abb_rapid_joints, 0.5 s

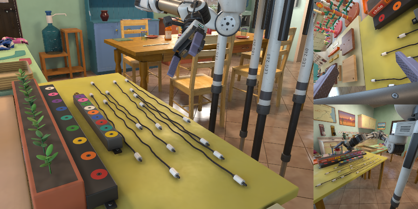R joints 43 104 -85 139 47 -59 129, 659 267 262, 65 53 -54, 7 -75 -66, 110. Torso joints 673. Base. Camera 1079 862 434, -46 -80 -38, -87 49 1
MoveAbsJ [42.8,103.7,-85.1,139.5,46.9,-58.8,128.8], vmax, fine, tool0;
g_MoveTo 110.0;
Set_torso [672.9];
Set_base [0.0,0.0,0.0];

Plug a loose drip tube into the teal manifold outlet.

MoveAbsJ [46.9,103.6,-86.8,140.8,54.0,-69.5,138.7], vmax, fine, tool0;
